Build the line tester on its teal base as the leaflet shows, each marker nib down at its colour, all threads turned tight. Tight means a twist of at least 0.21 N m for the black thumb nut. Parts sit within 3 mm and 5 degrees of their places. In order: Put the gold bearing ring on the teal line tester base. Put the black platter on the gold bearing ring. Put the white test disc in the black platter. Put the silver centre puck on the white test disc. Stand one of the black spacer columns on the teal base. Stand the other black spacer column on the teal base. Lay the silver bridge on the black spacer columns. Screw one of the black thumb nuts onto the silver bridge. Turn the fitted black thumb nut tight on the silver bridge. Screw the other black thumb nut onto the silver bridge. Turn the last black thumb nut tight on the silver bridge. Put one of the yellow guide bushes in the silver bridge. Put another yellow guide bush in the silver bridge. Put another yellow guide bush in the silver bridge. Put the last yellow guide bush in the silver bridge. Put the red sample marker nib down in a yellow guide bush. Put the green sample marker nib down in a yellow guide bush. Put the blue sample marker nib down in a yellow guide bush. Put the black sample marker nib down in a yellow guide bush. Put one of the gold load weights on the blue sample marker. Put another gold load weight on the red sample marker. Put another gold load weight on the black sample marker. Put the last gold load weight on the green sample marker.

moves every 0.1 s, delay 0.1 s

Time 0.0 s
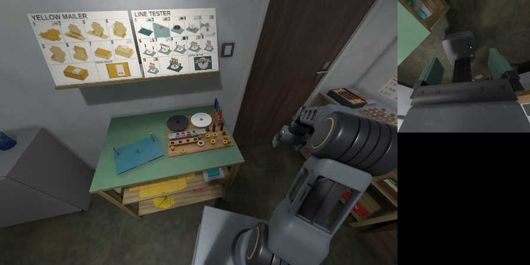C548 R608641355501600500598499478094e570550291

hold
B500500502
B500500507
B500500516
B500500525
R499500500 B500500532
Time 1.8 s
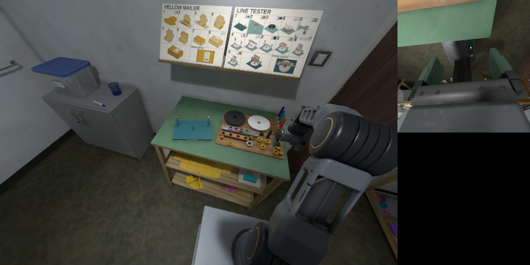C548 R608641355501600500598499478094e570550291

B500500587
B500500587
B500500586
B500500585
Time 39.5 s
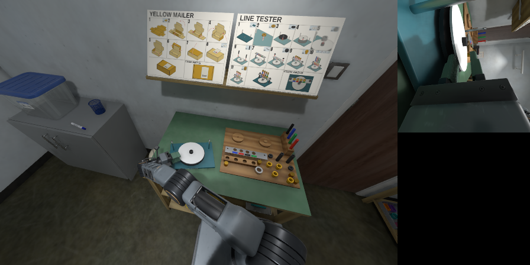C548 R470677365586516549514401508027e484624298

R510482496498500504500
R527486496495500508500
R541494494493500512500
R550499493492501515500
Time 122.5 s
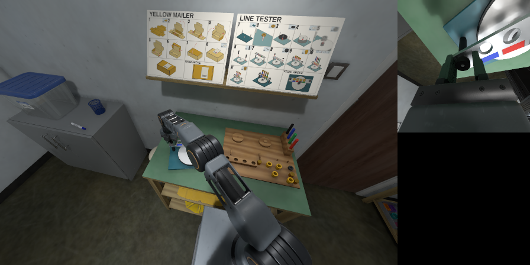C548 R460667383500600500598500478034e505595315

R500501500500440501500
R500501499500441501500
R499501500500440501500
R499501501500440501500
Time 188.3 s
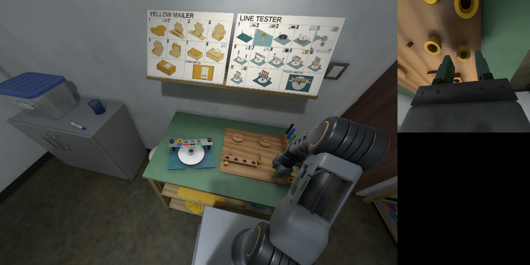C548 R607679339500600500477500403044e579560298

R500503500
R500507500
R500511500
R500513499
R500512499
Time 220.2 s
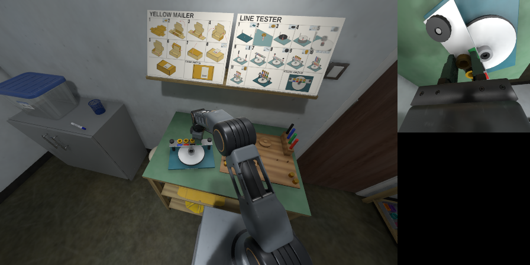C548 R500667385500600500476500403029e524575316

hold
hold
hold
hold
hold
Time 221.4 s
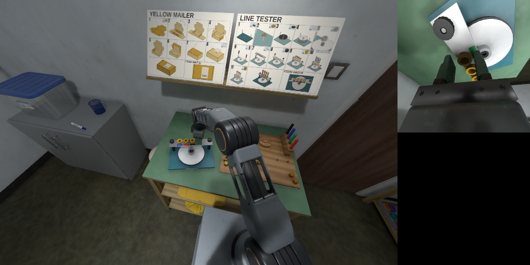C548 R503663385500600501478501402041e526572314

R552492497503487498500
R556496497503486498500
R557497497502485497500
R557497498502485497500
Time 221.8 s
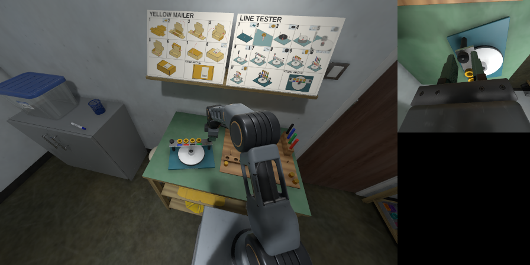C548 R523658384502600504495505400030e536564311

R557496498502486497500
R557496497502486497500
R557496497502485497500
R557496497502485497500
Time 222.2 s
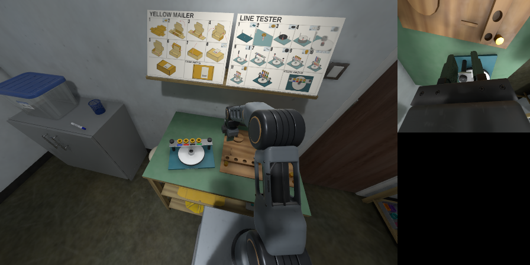C548 R547657383505600508517507402030e546560308

R557496498502486496500
R556496498502486496500
R556497497502486496500
R557496497502486496500
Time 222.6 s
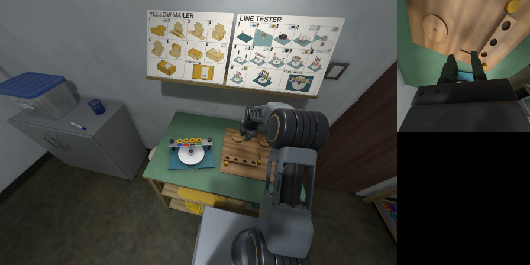C548 R571655382507599512538509408030e556559306

R558496498502485496500
R557496498502485496500
R557497497502486495500
R557496497502486495500
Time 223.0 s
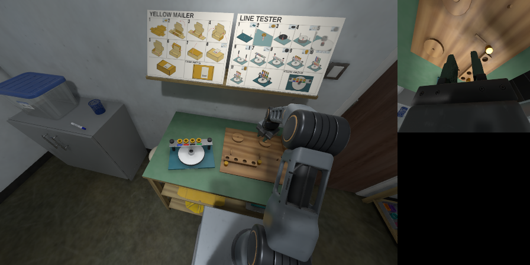C548 R596654380510598517557508418030e566560305

R557496497501486495500
R556496498501486495500
R556496498501486495500
R555497498501486495500
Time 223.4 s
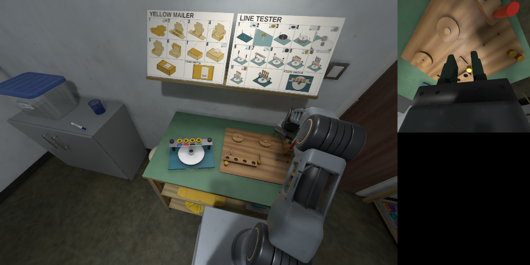C548 R620652379513597521573505431030e576564304

R551497498501487495500
R538497498501490496500
R524498499501494497500
R511499500
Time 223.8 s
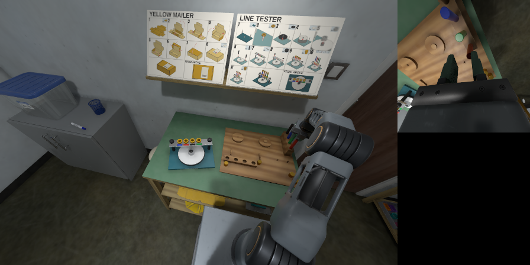C548 R640651378515596524584501446030e586570303

R504500500
hold
hold
hold
R499505500
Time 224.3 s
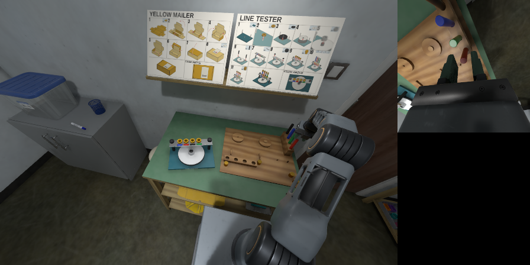C548 R643650378516596525585500447030e587571303

R500510499
R500517499
R501520499
R500521500
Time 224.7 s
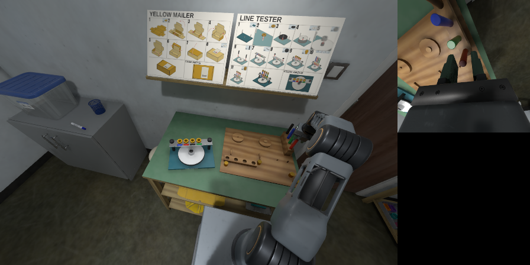C548 R643655378516596525585500447030e588573304

R500519500
R500518500
R500516500
R500513500
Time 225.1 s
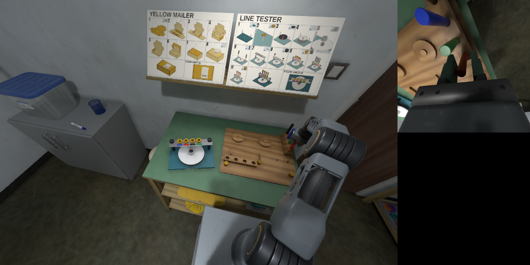C548 R644663378516596525585500447030e589576306

R499510500
hold
R500502500
hold
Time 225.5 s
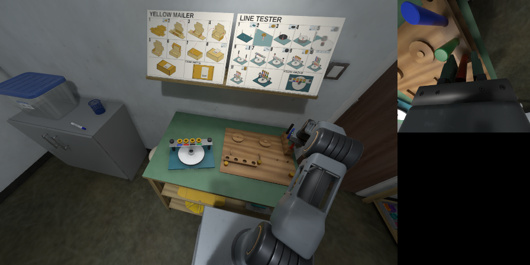C548 R643667378516596525585500448030e590579307

R500500500500500500477
hold
hold
hold
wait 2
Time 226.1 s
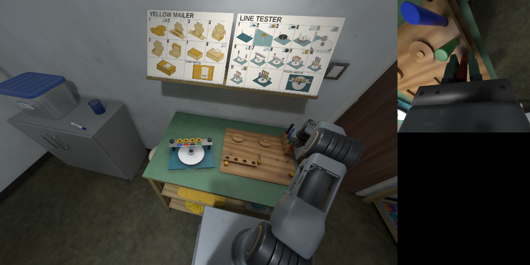C548 R643667378516596525585500448016e590579307

hold
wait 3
R500495500
R500489500
R500479500
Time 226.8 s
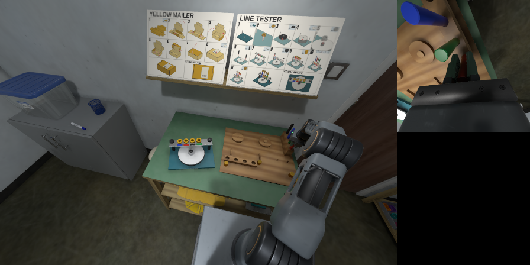C548 R643666378516596525585500448015e590578306

R500472500
R500469499
R500472499
R499479495
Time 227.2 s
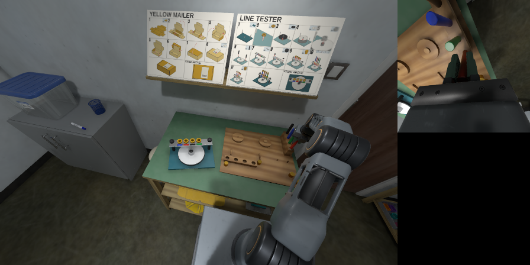C548 R643656378516595525585500448015e588573304

R495486490
R485491489
R473494491
R460496496
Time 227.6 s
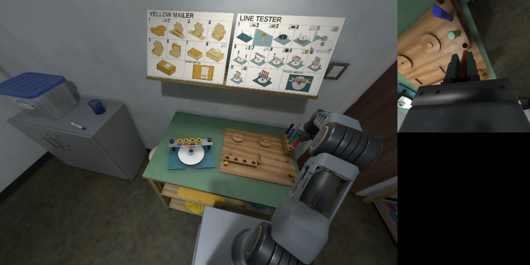C548 R641649374516595525585500447015e585567301

R451496500
R447495503
R446495504
R447495504
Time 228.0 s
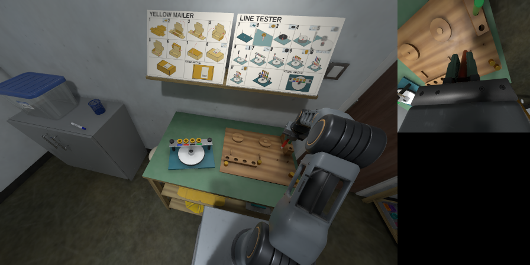C548 R622647374516595525585500447015e575558298

R447495505
R446495504
R446495504
R447495504499499500500
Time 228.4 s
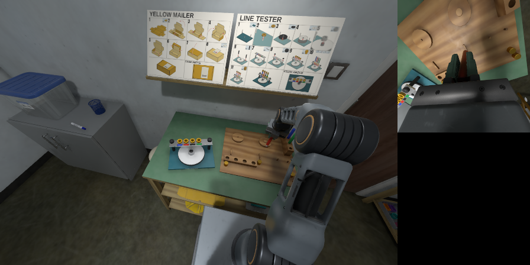C548 R599645376516595525585500447015e565552296

R447495505
R447495504
R447494504
R447495504
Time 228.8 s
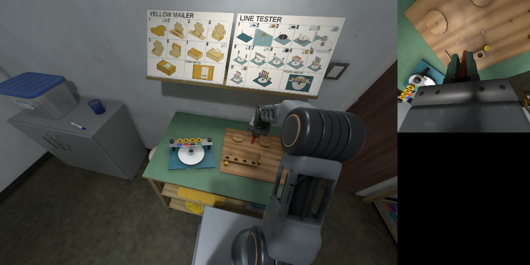C548 R576643378516596525585499448015e555550295

R446496504
R446495504
R446494504
R447495504
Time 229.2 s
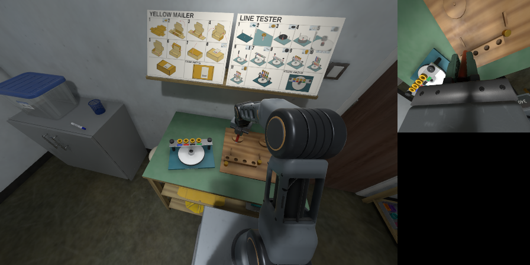C548 R553641380516596525585499448015e546549295

R447495505
R447495505
R447495504
R446495504
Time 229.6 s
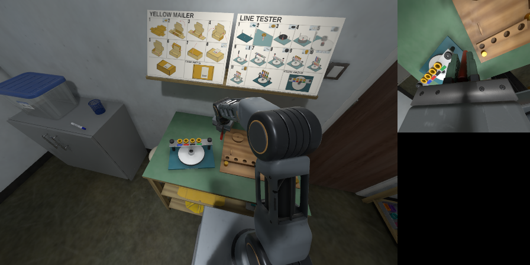C548 R531638382516596525585500448015e538550296

R447495504
R447495505500499500500
R447495505
R446495504
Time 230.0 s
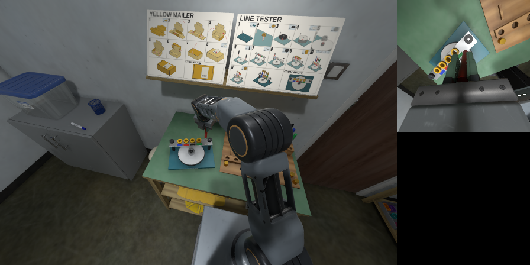C548 R508636383515596525586500448015e529554299

R448497504
R456502504
R467507503
R481510501
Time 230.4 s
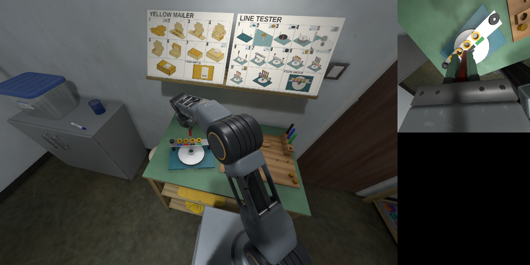C548 R487635385516596525586499449015e519562302

R492509500
R498506501
hold
R501500500
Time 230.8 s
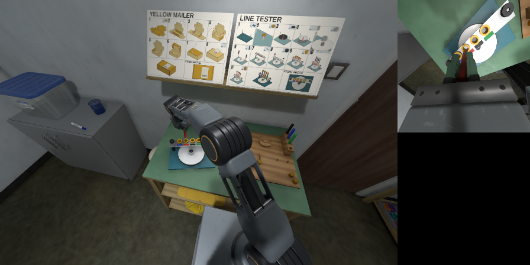C548 R482639385515596525586500449015e515565304

hold
hold
hold
R501504500
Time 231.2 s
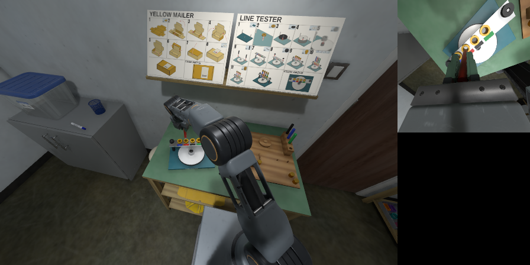C548 R482639386515596525586500449015e515565304

R501508500501500500500
R501513500
R500515500
R500517500
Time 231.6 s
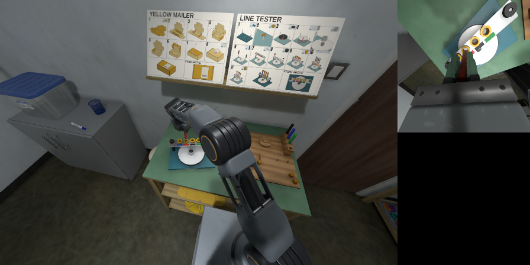C548 R482643386515595526586500449015e515566304

R500519500
R501524500
R500527500
R500524500
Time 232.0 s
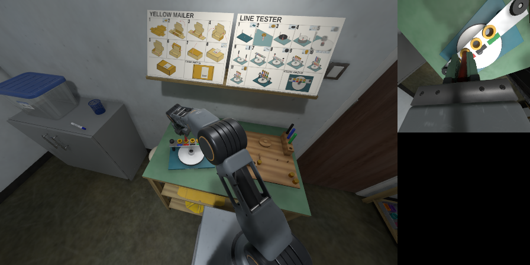C548 R482652386515595526586500449015e514569306

R500518500
R500512499
R500508500
R500504500
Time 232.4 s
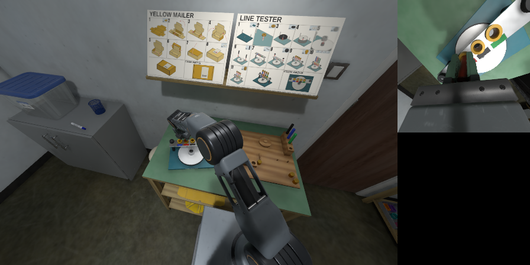C548 R482659385515595526586500449015e513572308

R500503500
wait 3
R500500500500500500510
R501500500500500500508
hold
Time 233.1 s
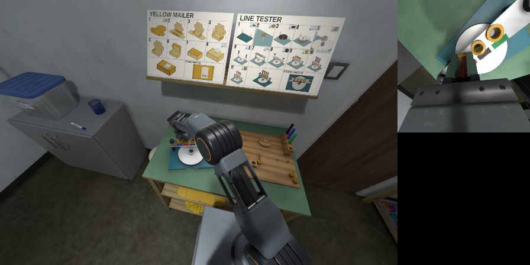C548 R482660386515595526586500449015e513573309

hold
hold
hold
hold
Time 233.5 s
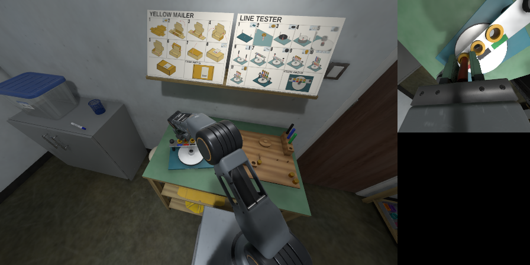C548 R482660386515595526586500449025e513573308

hold
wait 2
R500492500
R500483500
R501469500
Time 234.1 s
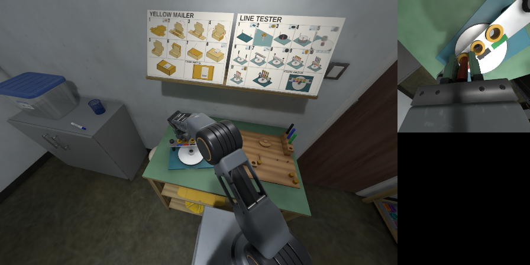C548 R482659385515595526586500449023e513572308

R504460500500500500507
R516463501
R529475501
R542489501
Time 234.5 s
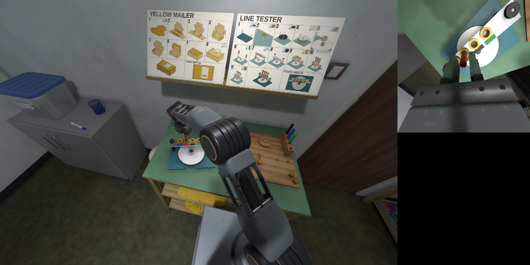C548 R485645386515595526586501449023e516565305

R551498501501500499500
R556502501
R556503501
R556503501501500499500
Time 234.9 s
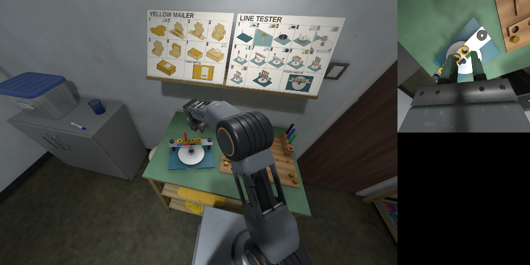C548 R505642386516595527586500449030e526558302

R556503501
R555502501
R556503501
R556503501501500499500
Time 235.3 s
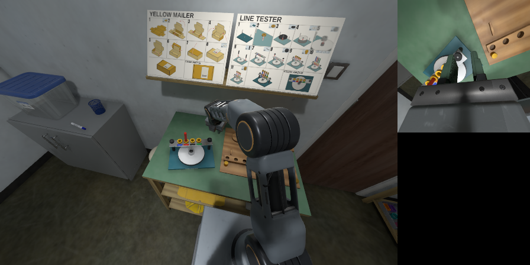C548 R528644386516595528586500449030e536554301

R556503501
R555502501501500499500
R555503501
R556503501501500500500
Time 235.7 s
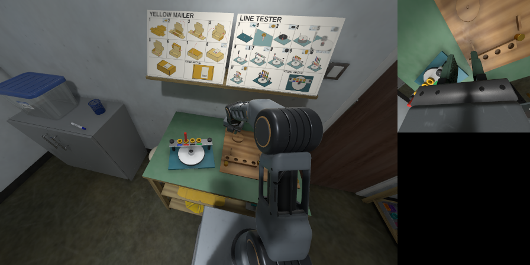C548 R552645387517594529586500449030e545553301

R556503502501500500500
R556502502501500499500
R556503501501500499500
R556503501501500499500
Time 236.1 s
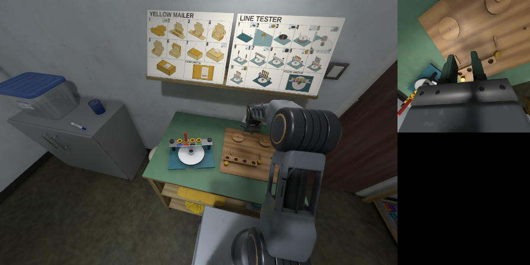C548 R576646387517594530586500449030e555554302

R555503501501500499500
R555503501501500499500
R555502501
R555502502501500499500
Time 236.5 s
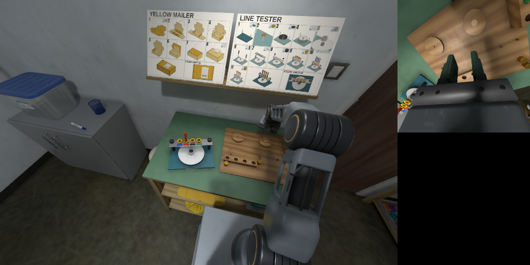C548 R599648388518593531586500450030e565558303

R555503502
R555503501501500499500
R556503501
R554503501502500499500
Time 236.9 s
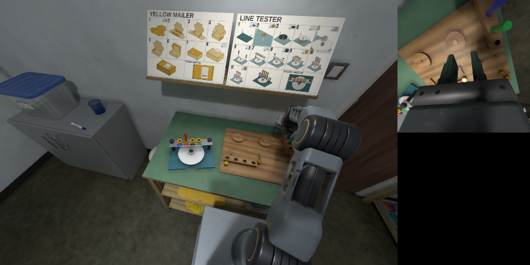C548 R623649388519593532586500450030e576565305

R550503501
R538502501
R524501501
R511500501
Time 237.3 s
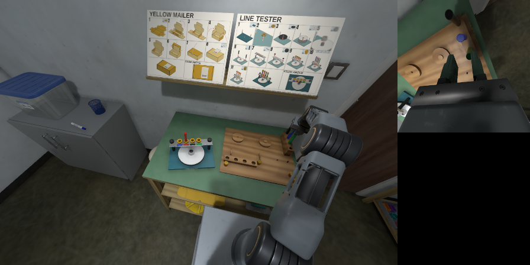C548 R643650388519592533586500450030e586575307

hold
hold
R499500500
hold
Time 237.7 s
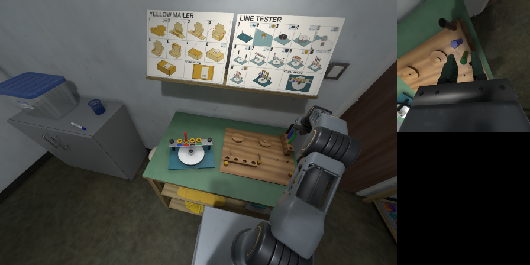C548 R646650388520592533586500450030e588578307

hold
R500504500
R499510500
R499517500
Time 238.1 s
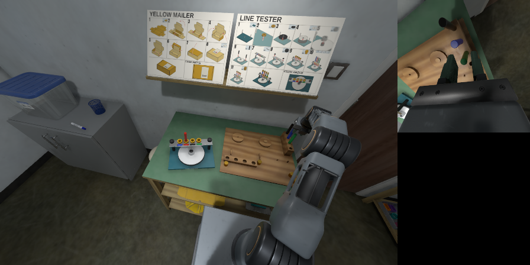C548 R646651388520592533586500450030e588578307

R499520500
R500520499
R500519499
R500517500
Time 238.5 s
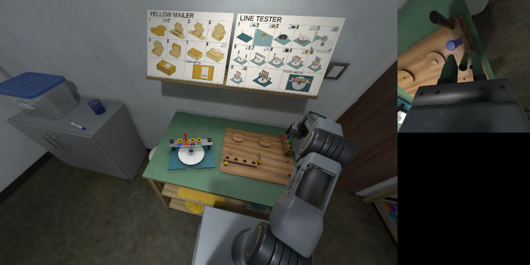C548 R646659388520592533586500450030e589581308

R500517500
R500514500
R500510500
R500505500
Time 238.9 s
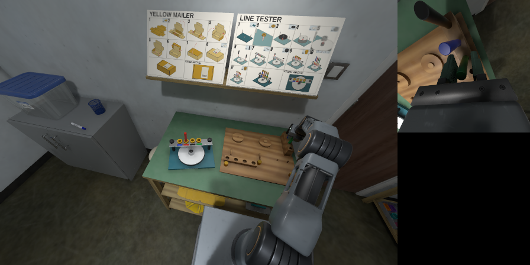C548 R646666388520592533586500450030e590584310

hold
hold
R500500500500500500477
R500500500
hold
